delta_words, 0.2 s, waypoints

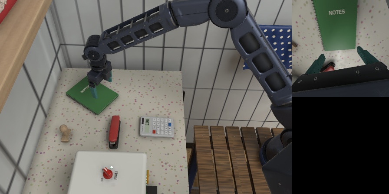R -188 940 856, 0 100 -1, 48 0 88, 102. Camera 1042, 0 76 65, 100 -1 0

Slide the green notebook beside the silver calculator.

R left 50 down 34 away 30 cw 6
